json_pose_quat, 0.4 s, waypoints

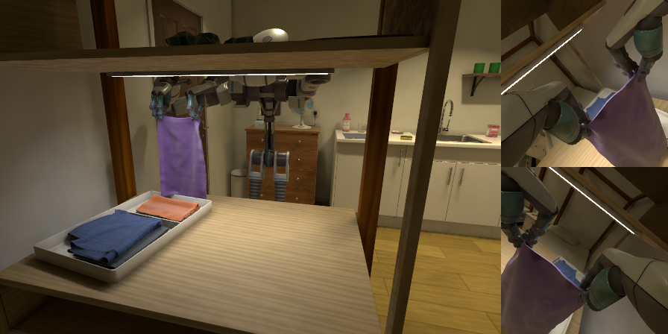R 669 -376 1257, 21 -2 -98, 98 3 21, 0, tips 22 47 154, 29 67 155, 5 60 155. L 696 -191 1261, 21 -3 -98, -89 41 -20, 0, tips 21 -46 154, 31 -61 155, 6 -59 153. Base. Camera 1846 365 1383, -93 -25 -27, -25 97 0
{"right": {"position": [0.669, -0.376, 1.257], "rotation": [0.085, 0.692, 0.714, 0.065], "gripper": 0.000, "thumb": [0.022, 0.047, 0.154], "index": [0.029, 0.067, 0.155], "middle": [0.005, 0.060, 0.155]}, "left": {"position": [0.696, -0.191, 1.261], "rotation": [0.080, -0.538, 0.837, -0.067], "gripper": 0.000, "thumb": [0.021, -0.046, 0.154], "index": [0.031, -0.061, 0.155], "middle": [0.006, -0.059, 0.153]}, "base": [0.000, 0.000, 0.000]}

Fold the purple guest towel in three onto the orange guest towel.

{"right": {"position": [0.694, -0.380, 1.257], "rotation": [0.086, 0.692, 0.714, 0.062], "thumb": [0.025, 0.081, 0.138], "index": [0.029, 0.043, 0.144], "middle": [0.007, 0.050, 0.148]}, "left": {"position": [0.721, -0.195, 1.260], "rotation": [0.080, -0.537, 0.837, -0.067], "thumb": [0.025, -0.080, 0.139], "index": [0.028, -0.039, 0.144], "middle": [0.007, -0.052, 0.149]}}
